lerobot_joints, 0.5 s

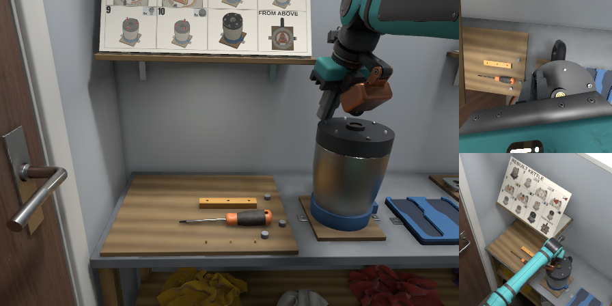R joints -16 -21 113 7 70 158, 490 149 249, 27 20 -94, 59 -81 0, 8. Base. Camera -226 185 451, 89 22 -41, 25 -97 3
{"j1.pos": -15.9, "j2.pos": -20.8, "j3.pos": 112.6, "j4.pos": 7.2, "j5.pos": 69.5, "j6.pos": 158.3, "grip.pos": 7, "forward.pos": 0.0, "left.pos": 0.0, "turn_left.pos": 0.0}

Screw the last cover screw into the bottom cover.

{"j1.pos": -15.8, "j2.pos": -20.8, "j3.pos": 113.3, "j4.pos": 7.2, "j5.pos": 68.9, "j6.pos": 158.2, "grip.pos": 0, "forward.pos": 0.0, "left.pos": 0.0, "turn_left.pos": 0.0}
